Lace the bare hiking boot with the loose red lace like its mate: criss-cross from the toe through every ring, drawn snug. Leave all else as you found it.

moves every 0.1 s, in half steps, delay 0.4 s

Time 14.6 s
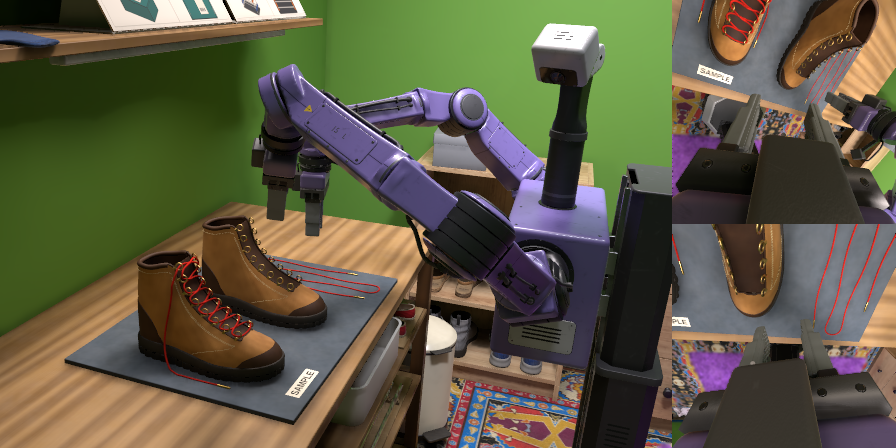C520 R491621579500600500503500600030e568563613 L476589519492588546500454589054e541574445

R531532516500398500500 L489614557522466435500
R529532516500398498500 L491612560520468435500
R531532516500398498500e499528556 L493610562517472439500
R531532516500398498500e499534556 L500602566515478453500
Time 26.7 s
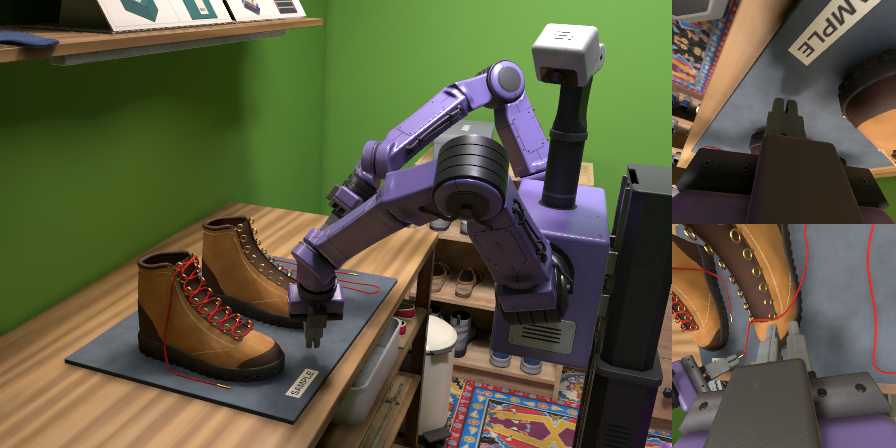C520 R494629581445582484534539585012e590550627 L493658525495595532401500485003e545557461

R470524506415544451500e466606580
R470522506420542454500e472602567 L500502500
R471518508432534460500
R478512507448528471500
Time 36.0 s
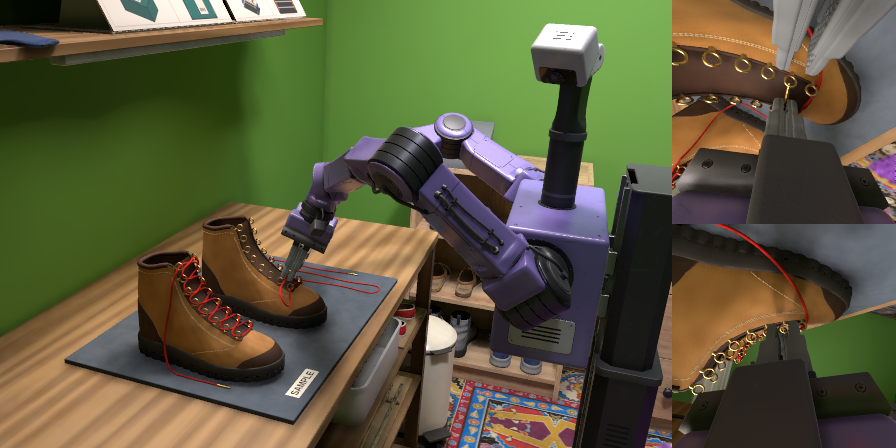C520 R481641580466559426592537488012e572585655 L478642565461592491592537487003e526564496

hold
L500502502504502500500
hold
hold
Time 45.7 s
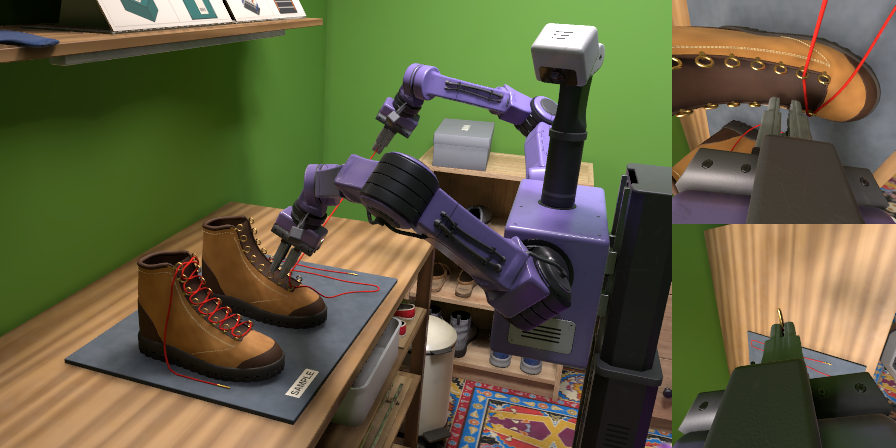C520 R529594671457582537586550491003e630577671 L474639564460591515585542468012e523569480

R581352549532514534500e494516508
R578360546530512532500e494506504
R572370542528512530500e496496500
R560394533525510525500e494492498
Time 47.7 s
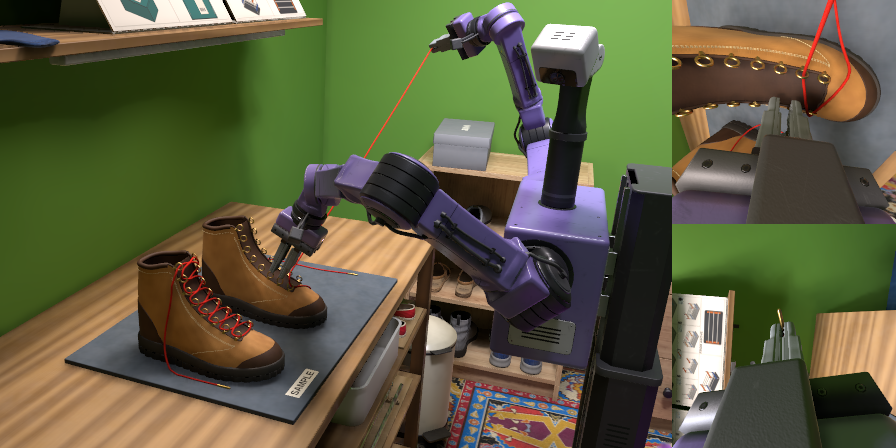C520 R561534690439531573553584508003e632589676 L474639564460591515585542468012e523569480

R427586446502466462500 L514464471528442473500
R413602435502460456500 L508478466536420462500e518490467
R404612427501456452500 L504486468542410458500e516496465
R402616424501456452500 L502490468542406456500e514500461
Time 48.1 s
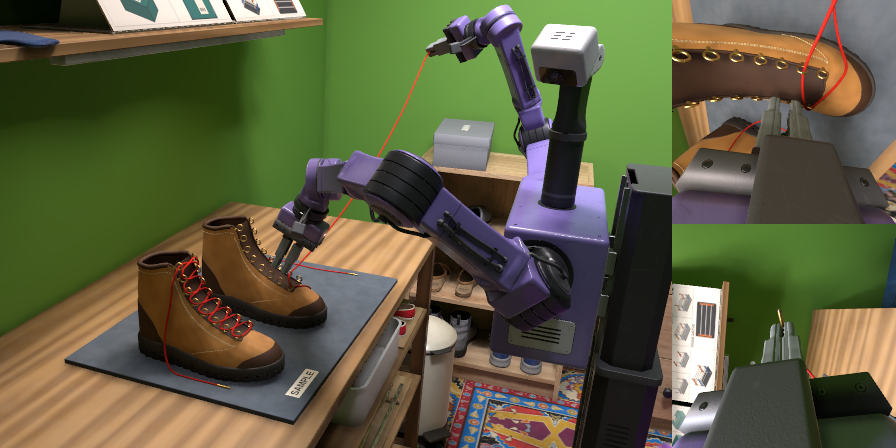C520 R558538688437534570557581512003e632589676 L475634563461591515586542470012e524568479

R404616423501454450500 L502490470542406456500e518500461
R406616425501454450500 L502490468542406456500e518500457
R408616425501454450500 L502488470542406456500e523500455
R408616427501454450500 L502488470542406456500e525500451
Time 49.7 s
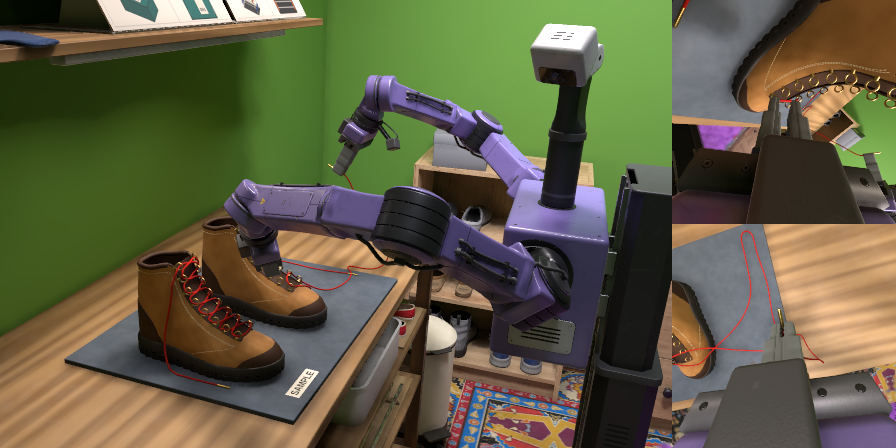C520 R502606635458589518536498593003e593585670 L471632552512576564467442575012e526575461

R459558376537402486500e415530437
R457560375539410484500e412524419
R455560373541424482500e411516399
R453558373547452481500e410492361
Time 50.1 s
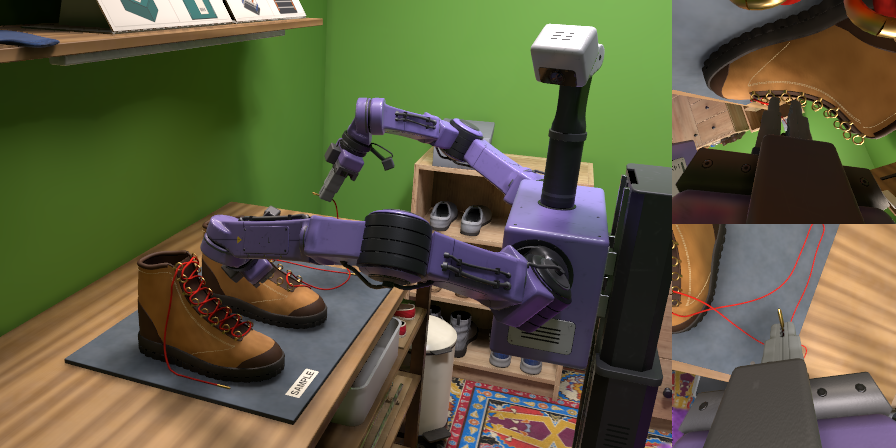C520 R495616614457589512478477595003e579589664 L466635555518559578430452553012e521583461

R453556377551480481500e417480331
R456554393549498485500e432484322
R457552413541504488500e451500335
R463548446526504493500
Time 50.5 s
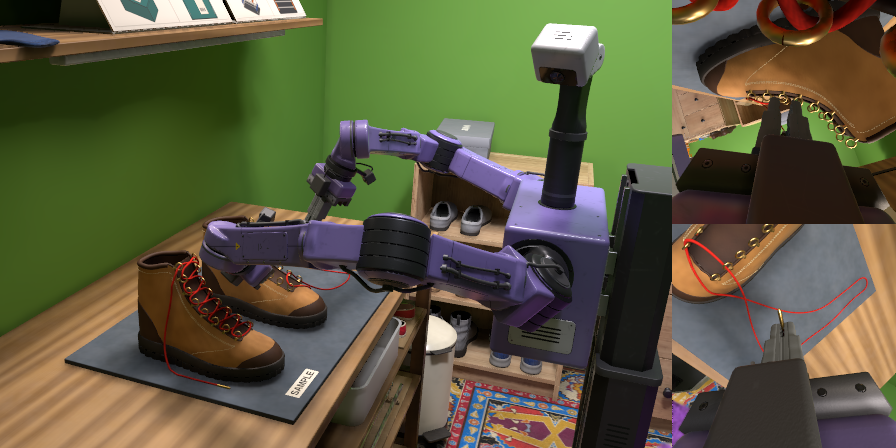C520 R487625593461591511433463565003e565594651 L466635555518558580427453550012e521585461

R469542474
R480528495
hold
hold
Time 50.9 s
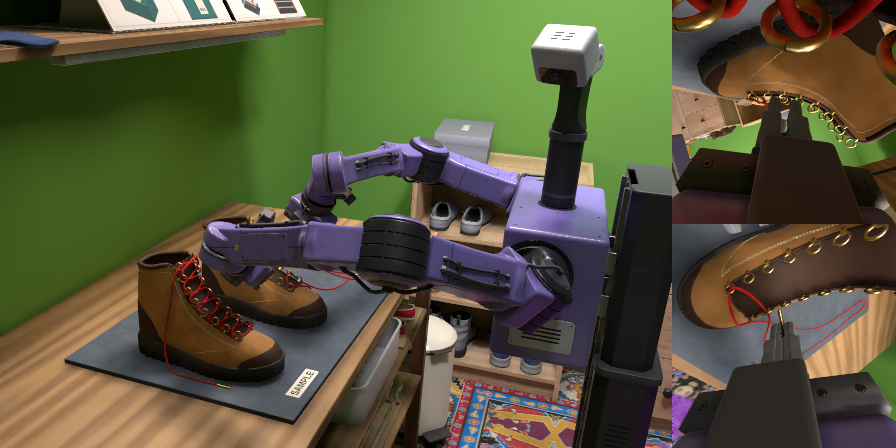C520 R480634575469589534427455551003e552593623 L466635554518557580427453550012e521585461

hold
hold
hold
hold
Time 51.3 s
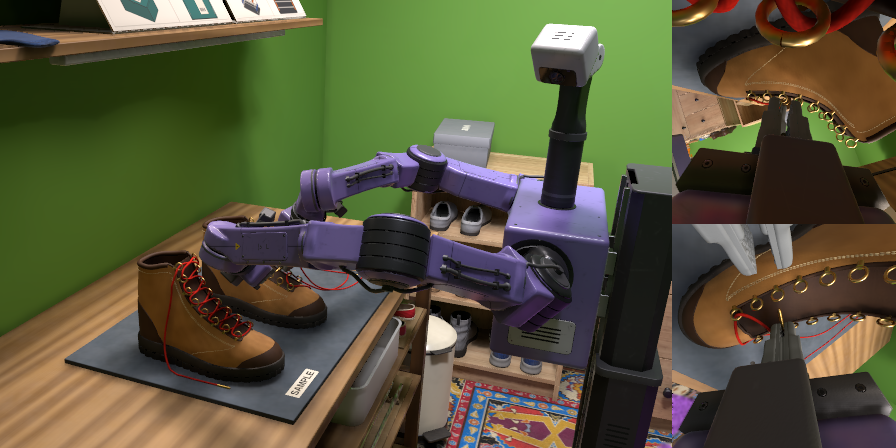C520 R477639573470588537427454550003e550596615 L466635555518558580427453550012e521584461

R500500502
hold
hold
hold
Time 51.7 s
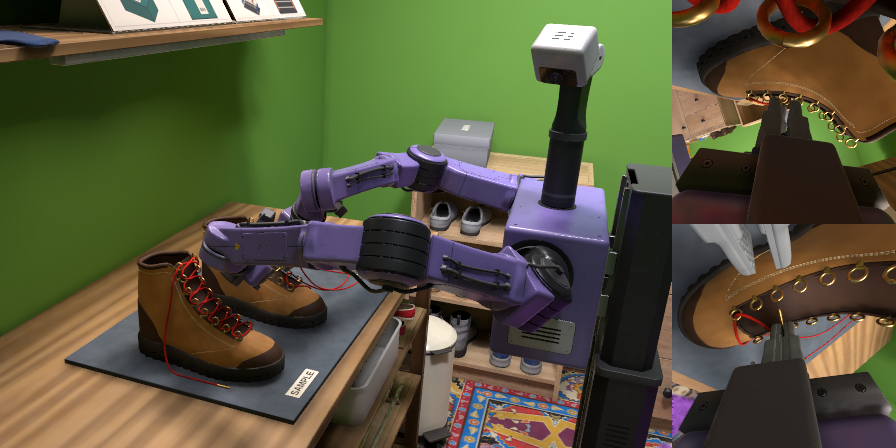C520 R477639573470588537427454550003e550596615 L466635555518558580427453550012e521585461

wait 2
R498506498502500500500 L502504504
R494508498504502500500 L502506508
R492508496 L503510512
R492506494 L503512514
R492504492498498502500 L505514518
R493504490496496504500 L507516522500498502500
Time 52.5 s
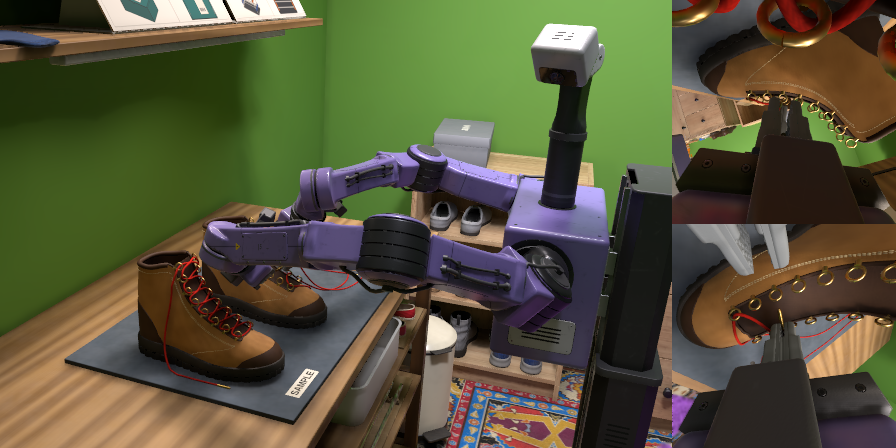C520 R476639573470588537427453550003e550596615 L466635555518558580427453550012e521585461

R491504489490494505500 L509518525
R491506487487492509500 L509518525
R489506487483490511500e500512532 L505516520
R489506487483488511500 L503514518498500500500
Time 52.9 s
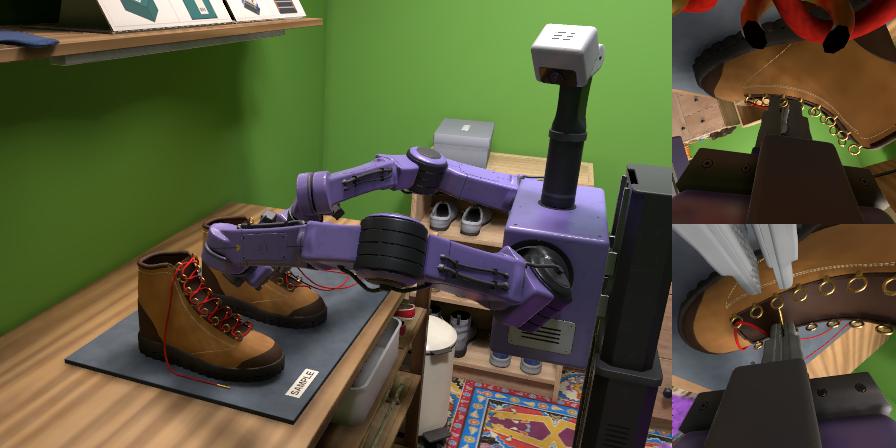C520 R475639572469587538427453550003e550596612 L467637557518557580427453550012e520585462

R490506491485490509500 L503512514
R494504494490492507500 L503510512
R498502496
hold
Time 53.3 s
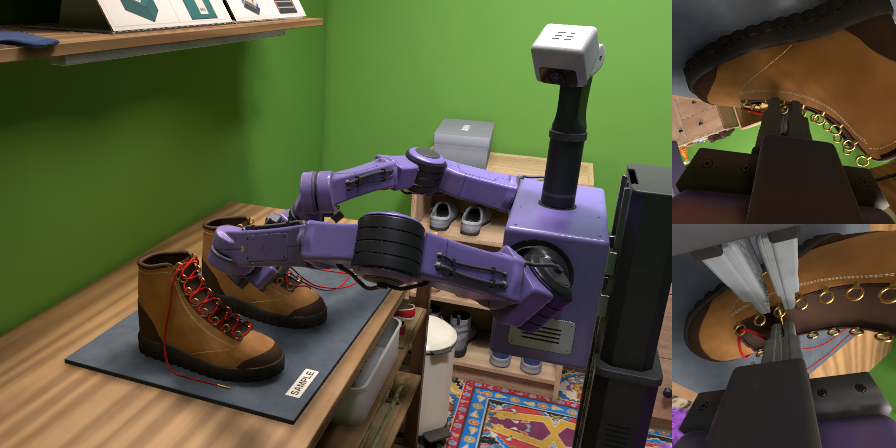C520 R473640570463588530427453550003e550597615 L468640561517558580427453550012e519585464

R500502500498500500500
hold
hold
L500502502500500500488
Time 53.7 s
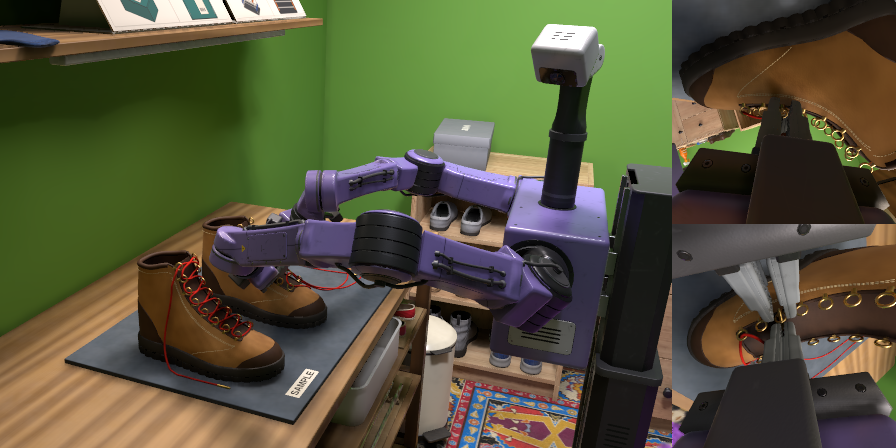C520 R472640569459588524427453549003e550599619 L468641563517558579427453550012e518585466

hold
hold
R500502500
hold
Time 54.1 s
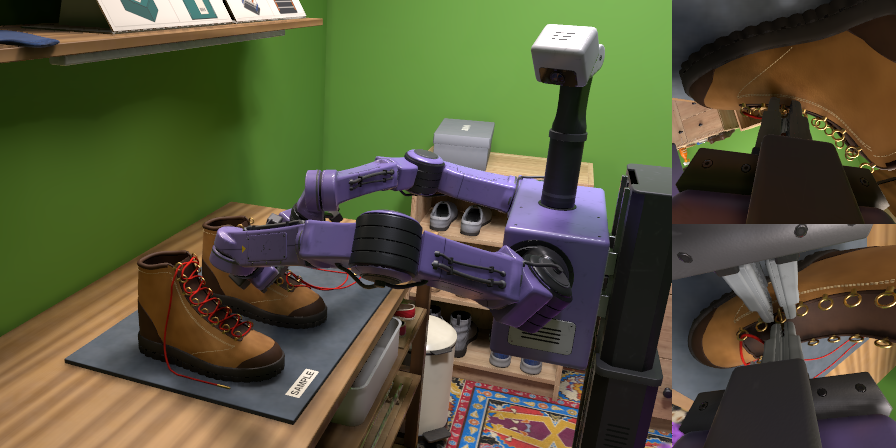C520 R472640569459588523427453550003e550599619 L468641563517558579427453550012e518585466

hold
R500502500500500500510
R500502500500500500509
hold
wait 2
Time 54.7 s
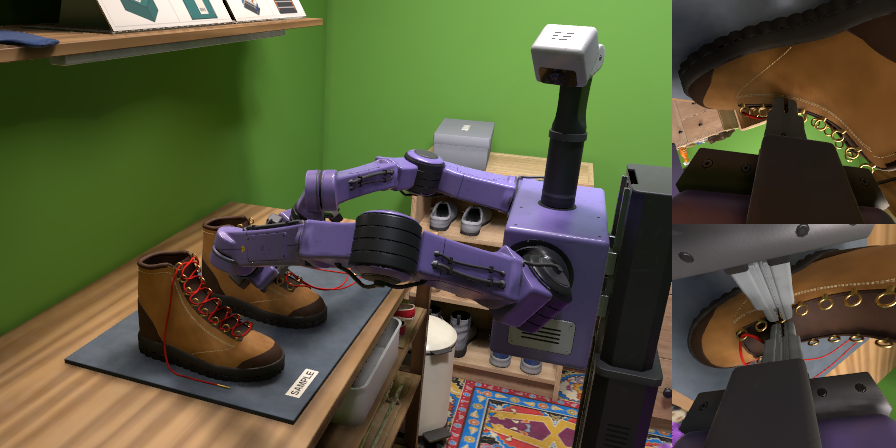C520 R472640569459588523427453550003e550599619 L468641563517558579427453550003e518585466

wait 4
R500504498
hold
hold
R502502500
hold
hold
L500502498
R500502500 L496502494
L493502488
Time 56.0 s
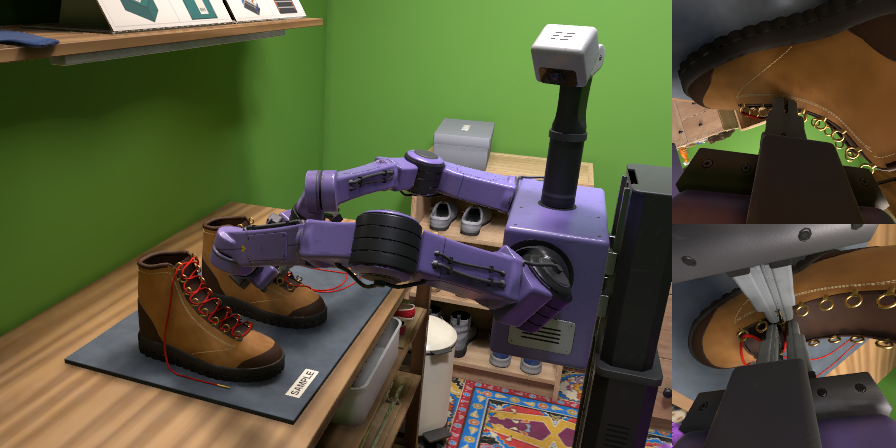C520 R472640569459588523427453550012e550599619 L468641563517558579427453550003e518585466

L487502481
L483502475
R502498500 L482502469498498500500
R514480499498502502500 L492502464494492496500
R526458499492510504500 L506504460487486489500
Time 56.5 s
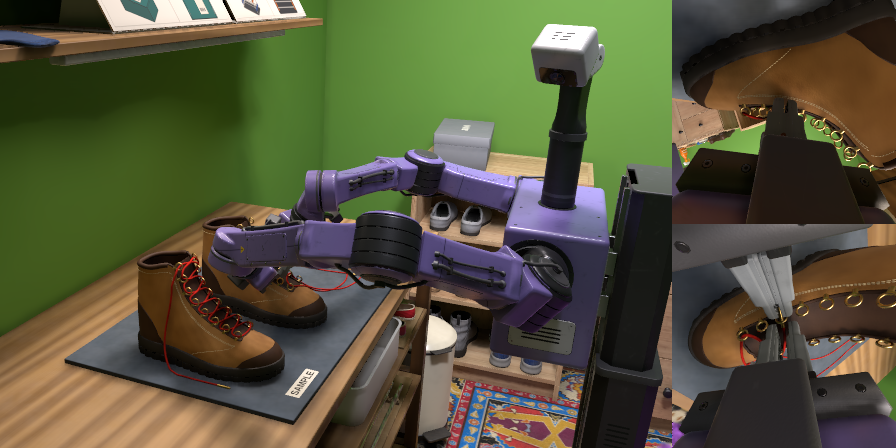C520 R472640569459588523427453550012e550599619 L467641562517558579427453550003e518585465

R536450510471532508500e517468547 L528508462477476479500
R537458522449556515500e524476573 L544512464469468472500
R534470536431576518500e533484596 L552514467464460468500
R530478542423584522500e540492604 L556518467462458466500
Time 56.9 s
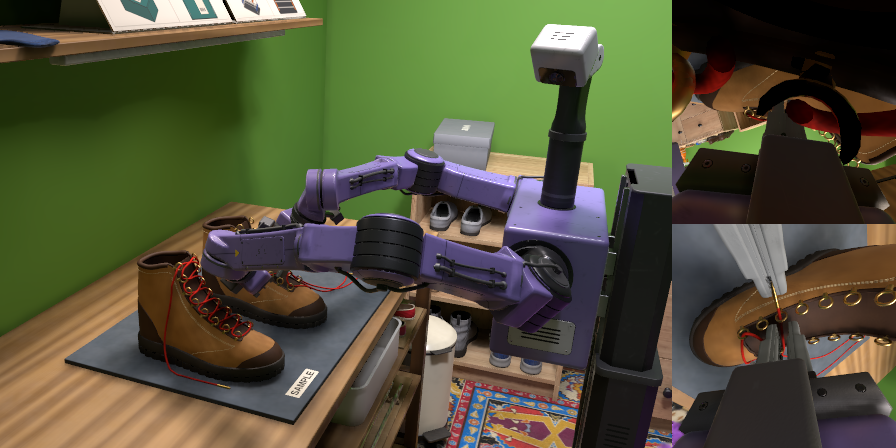C520 R473639568459588523427453551012e550599619 L465641557516559579425455549003e519585464

R528478542421586522500e546498605 L558518463462458466500
R528478540419586522500e552500601 L558520459462458466500
R526478541419586522500e555504593 L559530449461454474500
R524480541419586520500e559506587 L559542439461450484500
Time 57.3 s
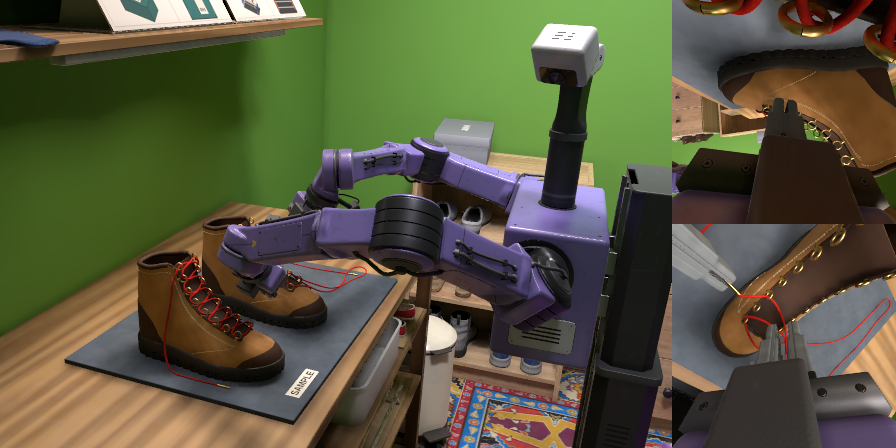C520 R479632572456589511452467581012e553594630 L472642551512570571412475539003e524578461

R518484541417584511500e554514575 L560552431458448494500
R508492535416578499500e547524563 L558556423458450500500
R493506526409566481500 L553556415460456500500
R477520519404554467500 L543556408464466500500
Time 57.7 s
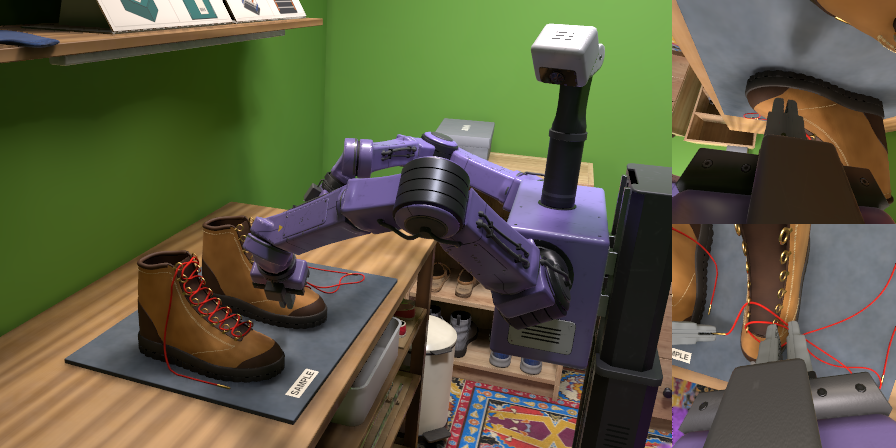C520 R483628579446584494501508600012e562595647 L481646543509582557402498518003e532566463

R465528512400544458500e513560525 L529546415470480498500
R459528510398540456500e511568521 L518538431478492497500
R459524510400538458500e507572514 L510522459486498497500
R461520512404538461500e513568515 L505512480
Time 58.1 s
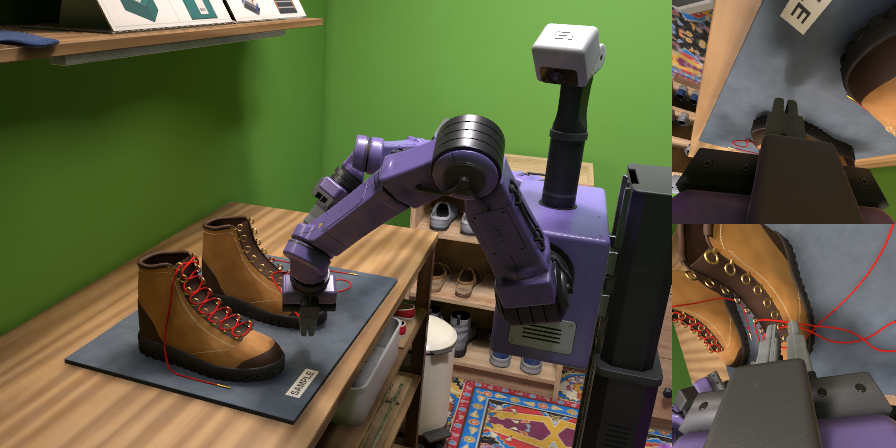C520 R485626584442578478542552575012e569598658 L491655531496593538401500490003e544554470

R467516510420532466500e510556509
R475512509437524472500e504546502
R484508505463514484500
hold
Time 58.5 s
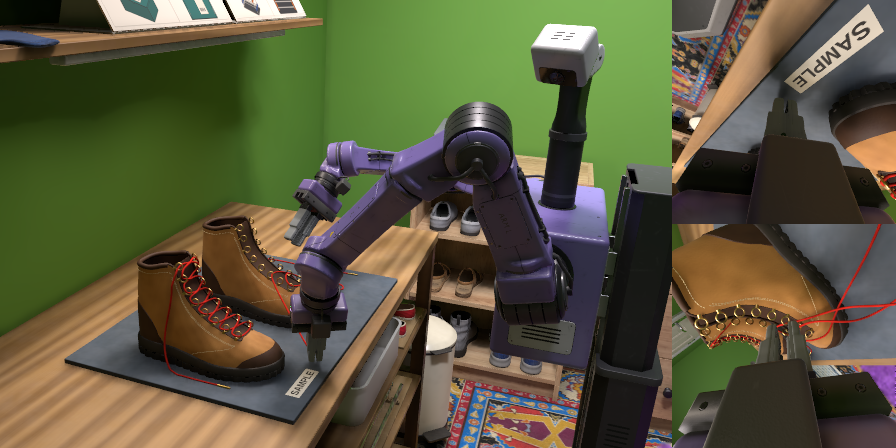C520 R478630586452570447570567525012e572609662 L494660520496596526401500483003e548550475

hold
L500502500
hold
hold
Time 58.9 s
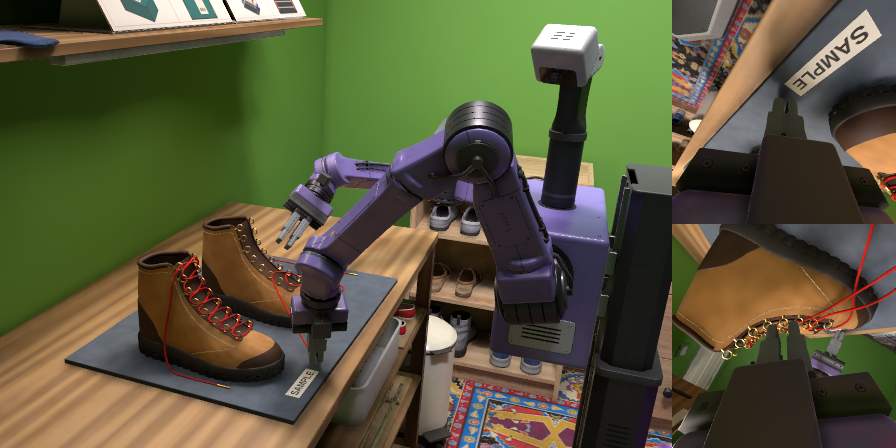C520 R474632587453556431581558493012e573618663 L494660519496597525401500483003e549549476

L494504508492492498527
L487504517482482495500
L478504527470472492500
L476504535466468490500
L478504533468470492500
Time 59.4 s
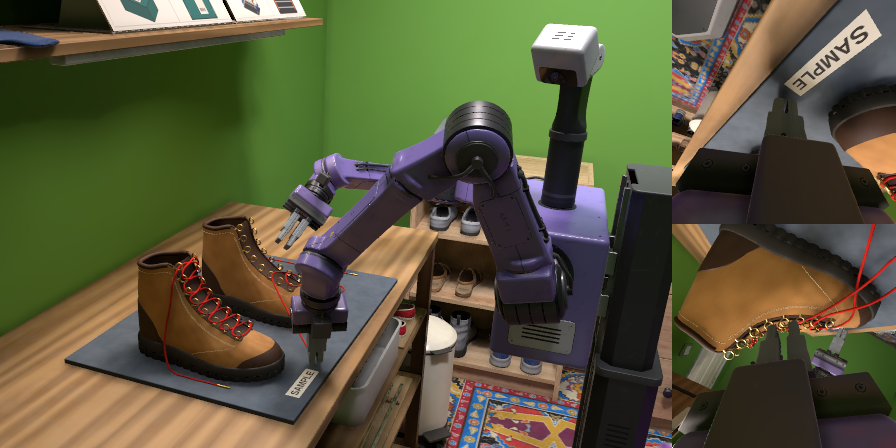C520 R474632587453555431581558492012e573619663 L494660519496597525401500483003e548550476

L482504527474476493500
L489504515484484495500
hold
L500504502498498500500
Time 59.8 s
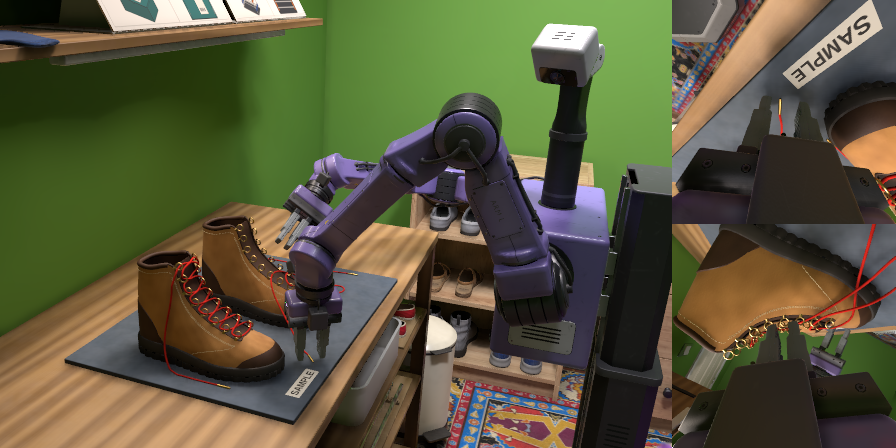C520 R474632587453555431581558492012e573619663 L491661523497599512404501471030e547548491

L500502500
hold
hold
L504508508500498500492e500498498
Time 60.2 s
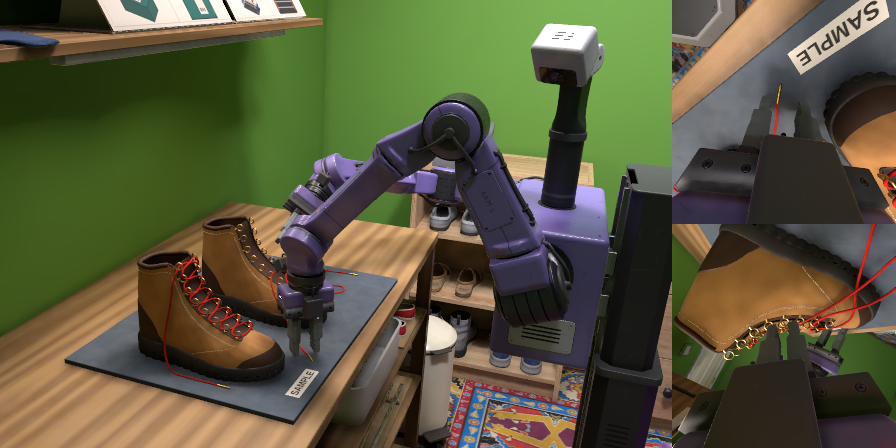C520 R474632587453555431581558492012e573619663 L489661526500600500408500460030e546550504

L507514516500494500500
L509520517
L505520510
L504516504
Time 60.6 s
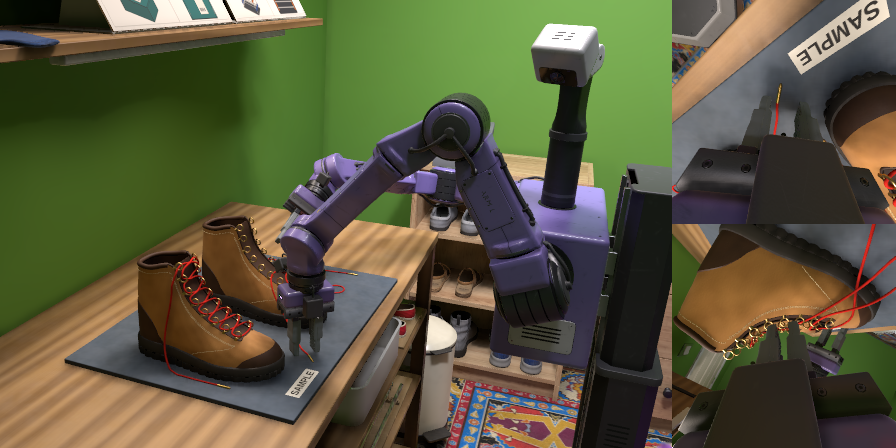C520 R474632587453555431581558492012e573619663 L489661526500600500408500460030e546550504

hold
hold
hold
L500502500500500500478
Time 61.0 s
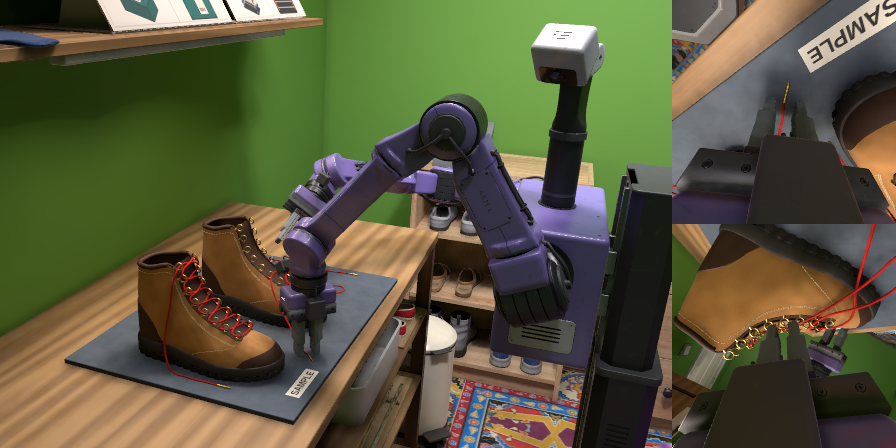C520 R474632587453555431581558492012e573619663 L490663529500600500409500458022e545550505

hold
hold
hold
hold
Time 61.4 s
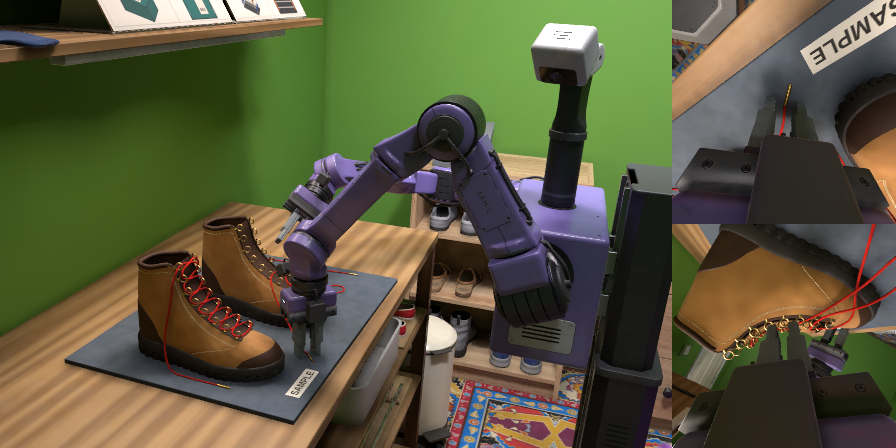C520 R474632587453555431581558492012e573619663 L490664529500600500409500458022e544551506

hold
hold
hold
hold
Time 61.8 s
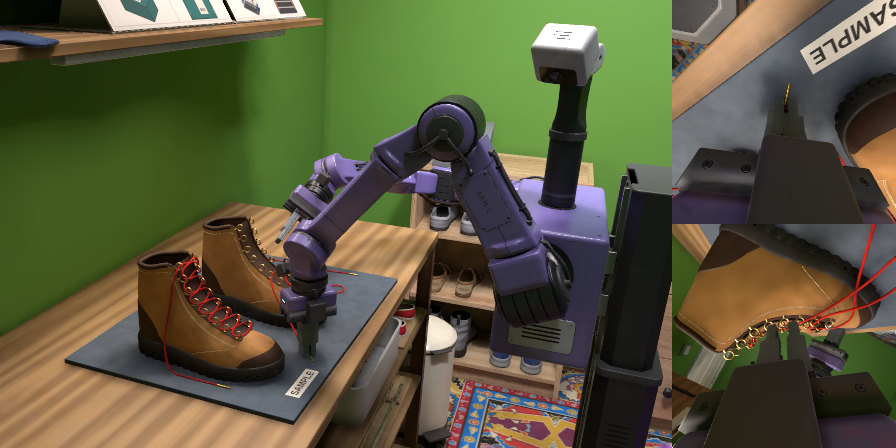C520 R474632587453555431581558492012e573619663 L490664529500600500409500458003e544551506

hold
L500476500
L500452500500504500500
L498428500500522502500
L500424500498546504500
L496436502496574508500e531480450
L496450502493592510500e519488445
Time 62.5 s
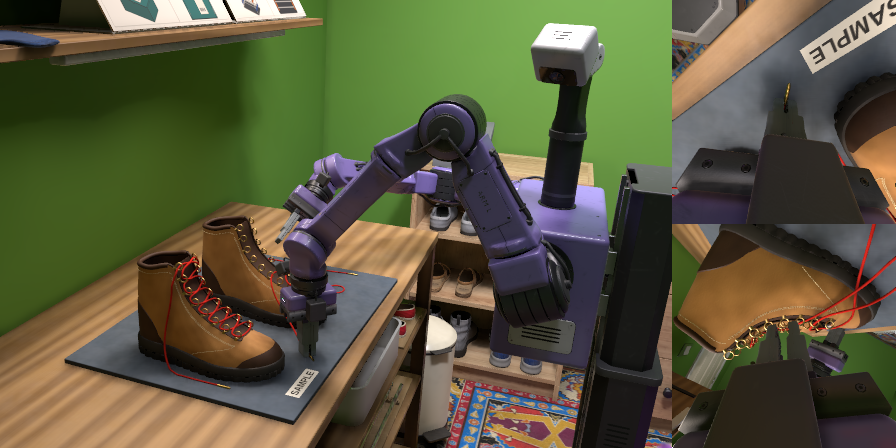C520 R474632587453555431581558492012e573619663 L490663529500600500409500458003e545550506

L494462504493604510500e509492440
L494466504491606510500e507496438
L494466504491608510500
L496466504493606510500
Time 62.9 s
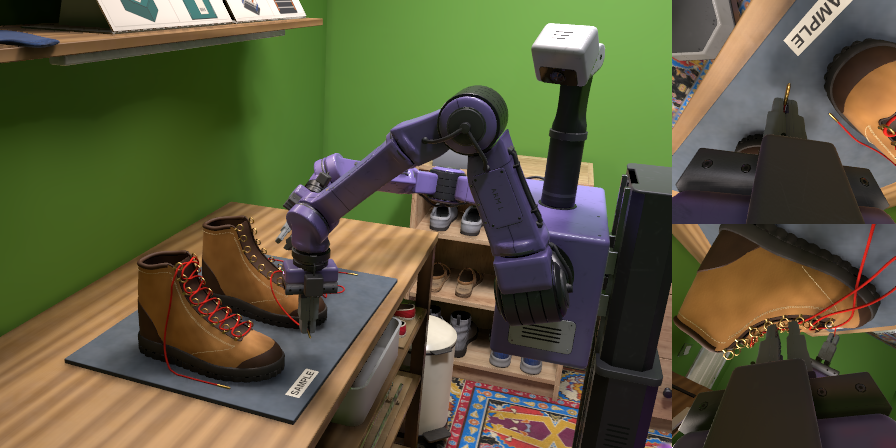C520 R474632587453555431581558492012e573619663 L490650529497600499401497485004e551546501

L496466504493606510500
L496466504493606510500e494512422
L496466506493606510500e490518421
L496466508491608512500e486524421
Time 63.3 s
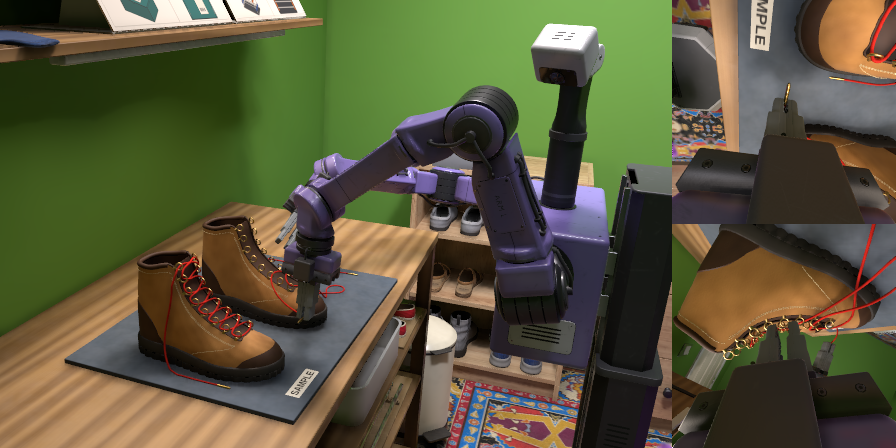C520 R474632587453555431581558492012e573619663 L489644530490599498411492545003e552546491

L491470512489606511500e484528431
L487474515487606515500e479530445
L483478523485604517500e474528459
L478480527483604519500e472526470
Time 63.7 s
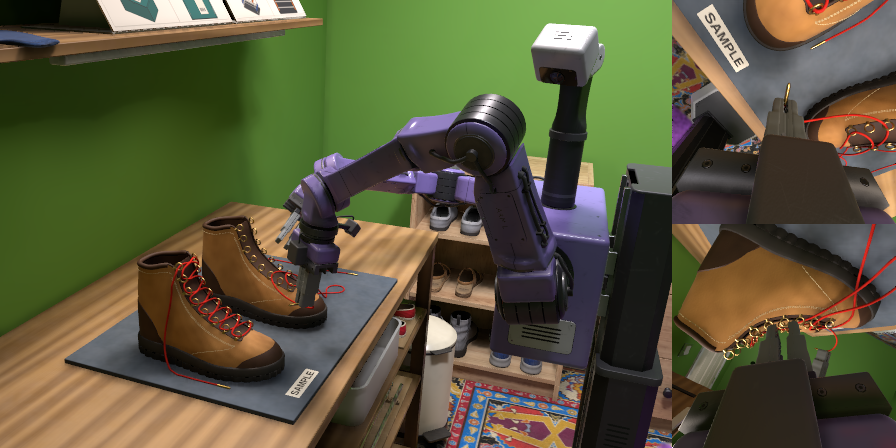C520 R474632587453555431581558492012e573619663 L488638530485599503454490588003e551547478

L476482531481604521500e467528478
L474484533479604523500e467530480
L474484535479604523500e467532480
L474484535481602523500e467534480
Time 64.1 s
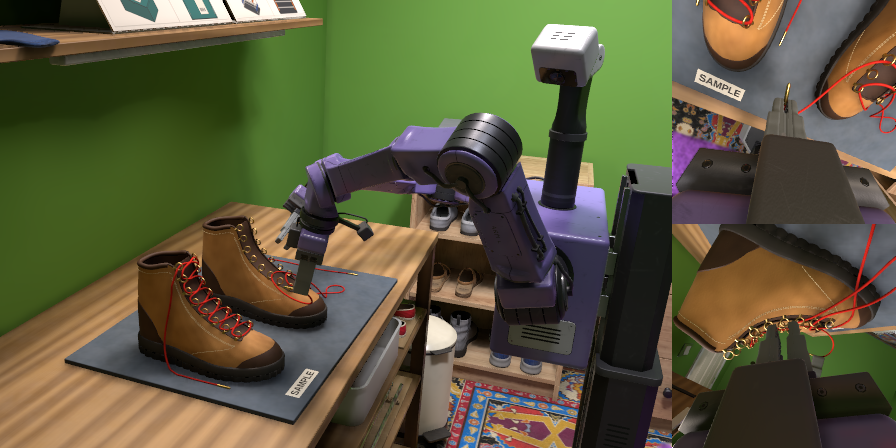C520 R474632587453555431581558492012e573619663 L486633533479598507514496599003e548552468

L476484535481602523500e467534480
L478484535481604523500e467536480
L478484535481604523500e467536484
L478486541479598525500e468530498
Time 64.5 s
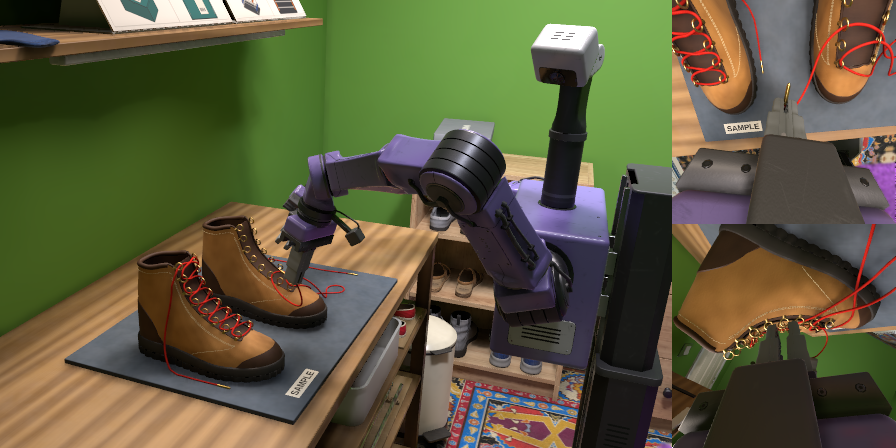C520 R474632587453555431581558492012e573619663 L482630539472595510567512573003e542557465

L474502567466568534500e475492559
L471520593457534546500
L470536609457504550500
L470544603464490544500
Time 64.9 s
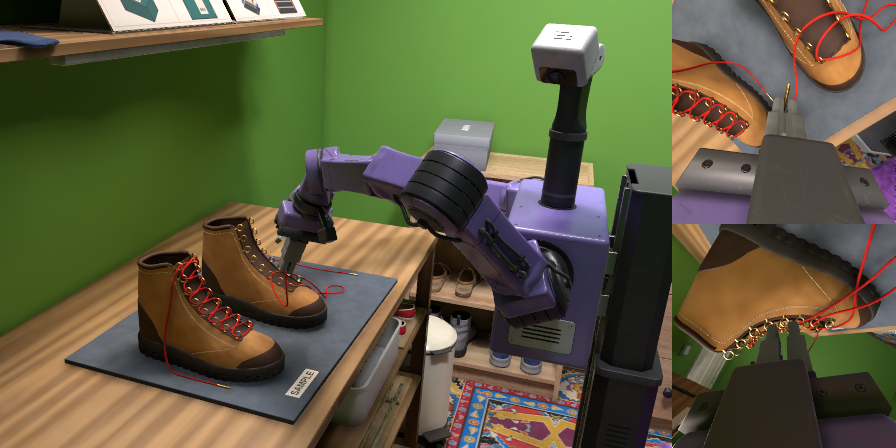C520 R474632587453555431581558492012e573619663 L478627544468593518594529521003e536563462

L474544575478490531500
L477540545
L485526519
L492516506
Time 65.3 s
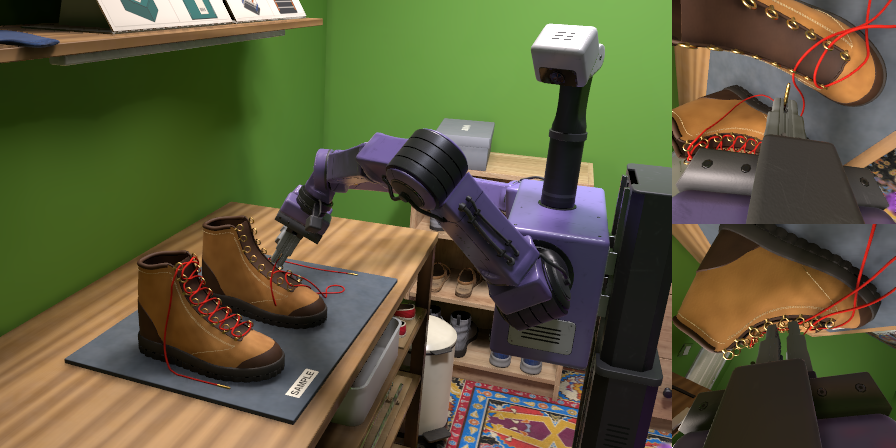C520 R474632587453555431581558492012e573619663 L473630559450586505586551492003e532560478

L498506502
hold
hold
hold
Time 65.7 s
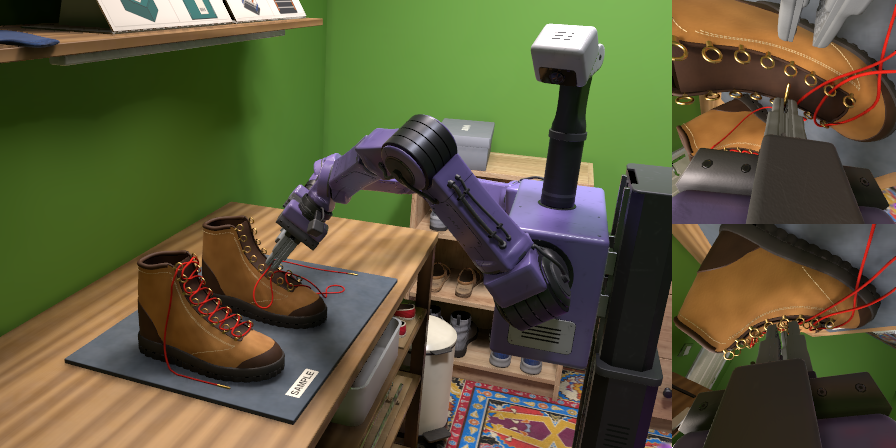C520 R474632587453556431581558492012e573619663 L469635566441581497581558491003e532559497

hold
R498504496 L498504502498498500500
R496506494 L496506504
R495510490500502500500 L496508506496498500500
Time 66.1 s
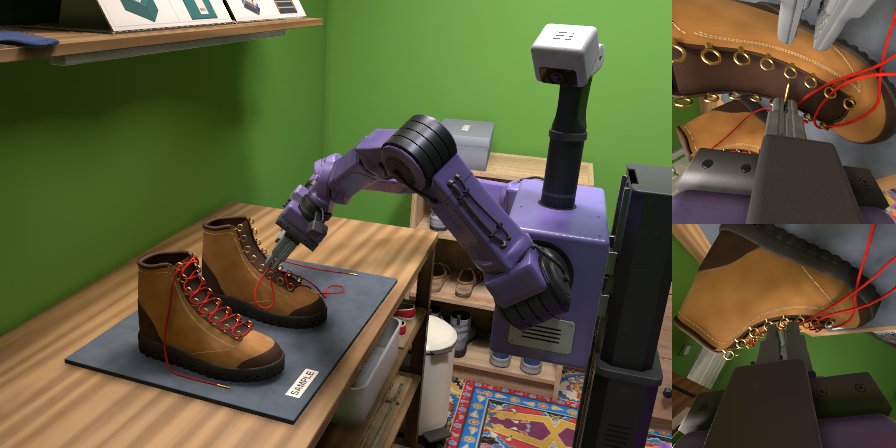C520 R474632587453555431581558492012e573619663 L469636567441581497581558491003e531559497

R493512488 L496506506
R489514481 L500506508502500500500
R487514479 L499504510506504500500e494504492
R487516479 L501504516512508499500e491506479
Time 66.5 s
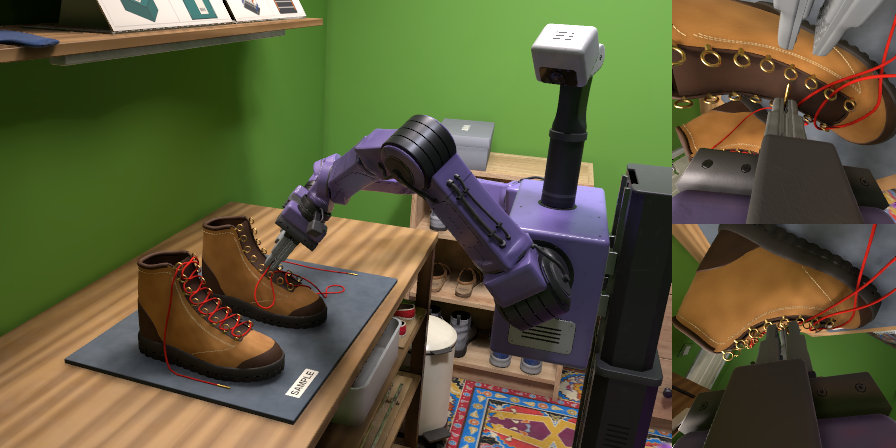C520 R474633587453555431581558492012e573619663 L469636567441581496581558492003e531559498

R487516481502502500500 L499504518514512499500e488508471
R489516481 L499506518518512499500
R489514483 L499506516518512499500
R491512487 L501504514516510499500
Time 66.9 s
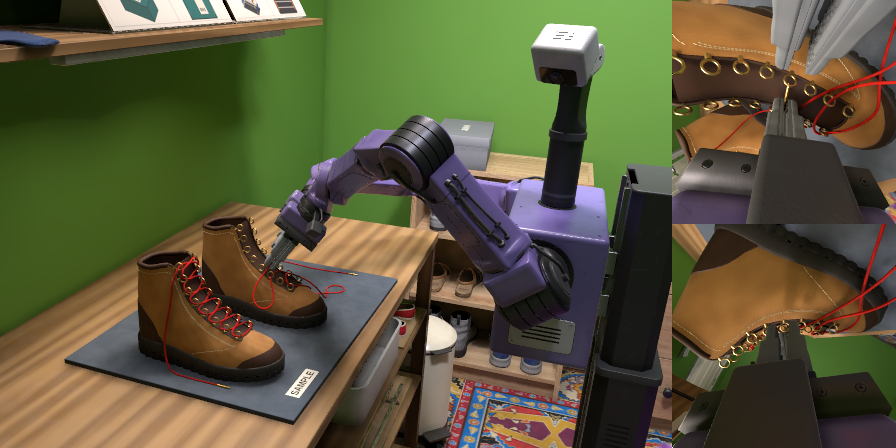C520 R472634584453555432581558491012e571619661 L469637569441581497581558492003e531560499

L501504510512510499500
R496506494
L500502502
hold
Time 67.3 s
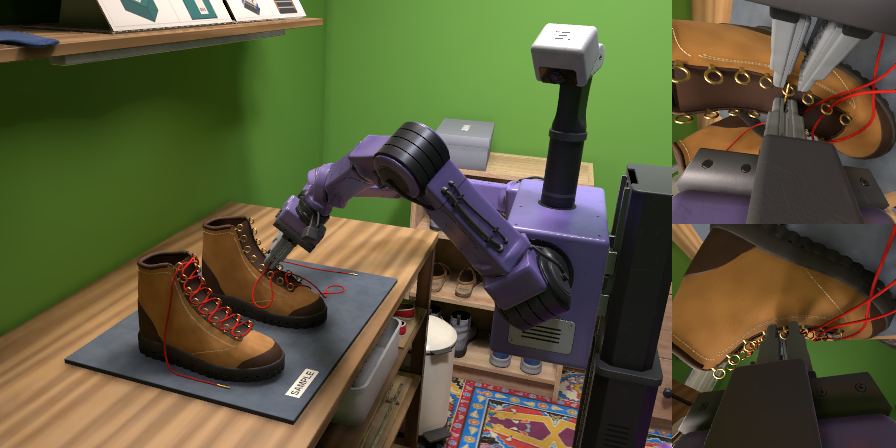C520 R470637581452556432581558491012e569619659 L468637571442581509581559492003e529561495

hold
hold
hold
hold
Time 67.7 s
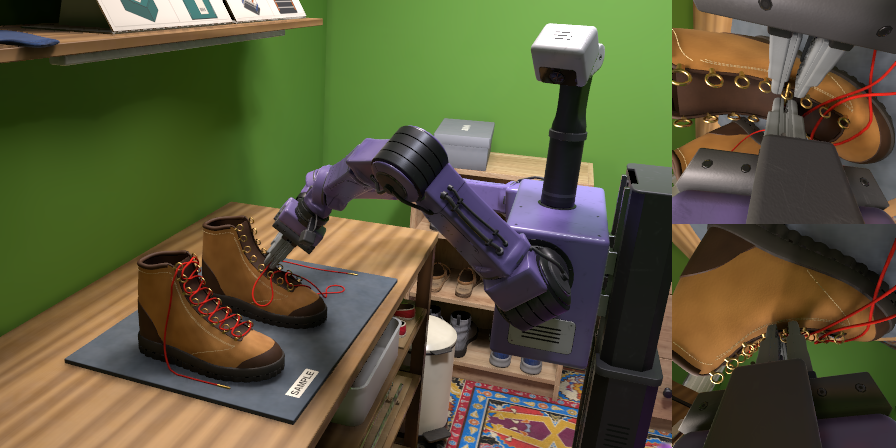C520 R469638580452556432581558491012e568619658 L468637572443581514580559491003e528562492

R500502500500500500488
hold
hold
hold
hold
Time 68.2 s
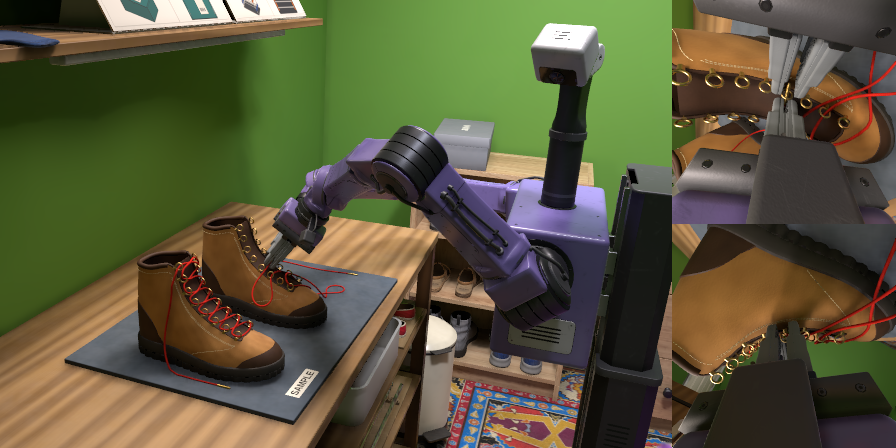C520 R469638580452556432581558491012e568619658 L468637573443581514581559491003e528562492

hold
L500502500500500500510
L500502500500500500509
hold
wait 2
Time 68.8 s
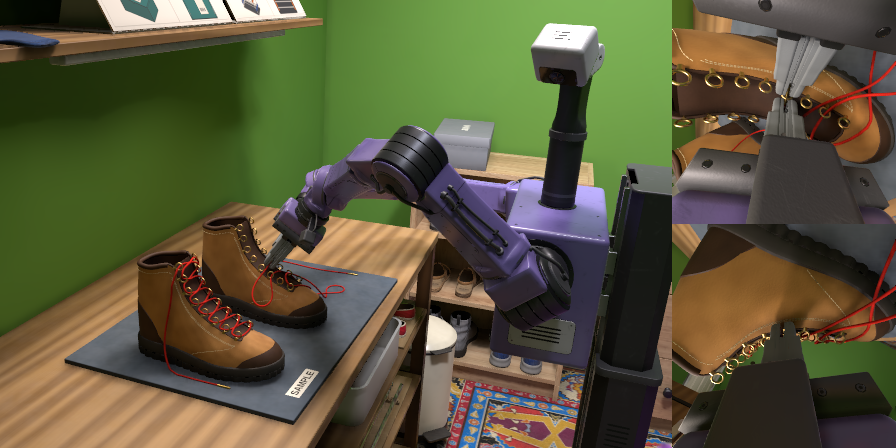C520 R469637580452556432581558491003e568619658 L468637573443581514581559491004e528562492

hold
R502502504
R502502508
R503500516
R505500522
R506500530
R508500535500502498500e515502515 L502500498
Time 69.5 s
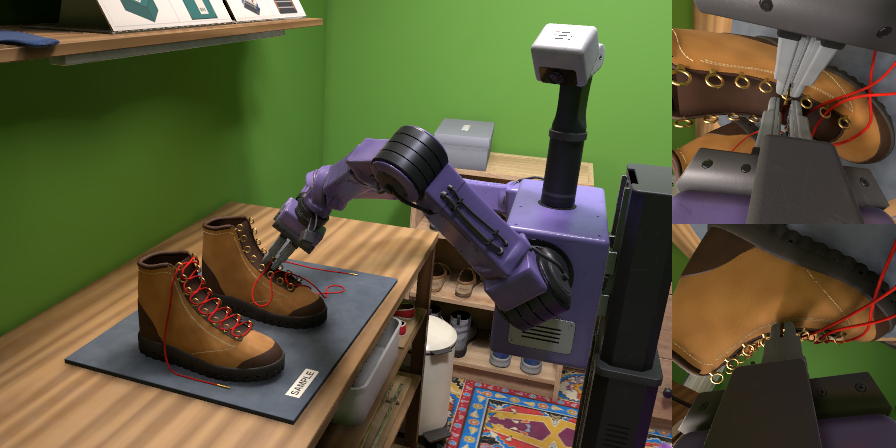C520 R469638580452556432581558491003e568619658 L468637573443581514581559491012e528562492

R512504537501504488500 L506490494500504502500
R516508531501508476500 L507478490498508504500
R519512521504512458500 L499476482498518508500
R521518513505516444500 L487480475495526512500
